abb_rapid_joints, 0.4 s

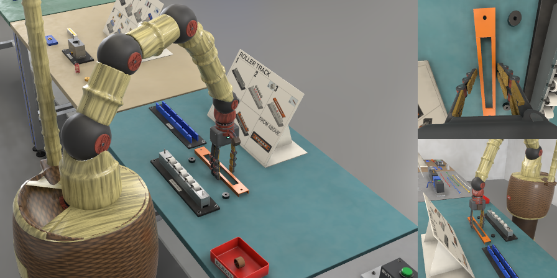R joints -27 38 38 76 0 27 -69, 561 276 26, 0 0 -100, -99 -10 0, 54. Torso joints 382. Camera -253 -1412 1372, 34 77 -55, 91 -41 0
MoveAbsJ [-27.3,37.7,38.2,76.4,0.3,27.5,-68.8], vmax, fine, tool0;
g_MoveTo 54.0;
Set_torso [382.3];

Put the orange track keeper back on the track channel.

MoveAbsJ [-27.3,37.7,38.2,76.5,0.4,27.4,-68.9], vmax, fine, tool0;
g_MoveTo 29.0;
